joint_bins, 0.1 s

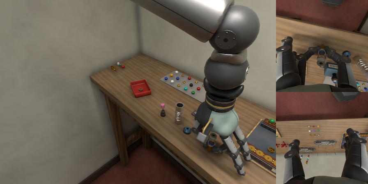R joints -25 128 15 103 -67 29 33, 476 -467 256, 0 0 -100, 0 100 0, 126, tips 0 -75 145, 23 74 147, 0 74 147, -23 74 147. L joints 93 3 -117 81 -60 7 83, 531 -30 28, 0 -7 -100, -7 100 -7, 6, tips 0 14 144, 23 -84 143, 0 -10 146, -23 -83 143. Torso joints 788. Base. Camera 220 -122 442, 50 61 -61, 74 -67 -7

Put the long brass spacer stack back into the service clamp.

128 128 128 128 128 128 128 255 128 128 128 128 128 128 128 128 128 128 128 128 128 128 128 127 128 128 128 0 128 128 128 128 128 128 128 128 128 128 128 128 128 128 128 128
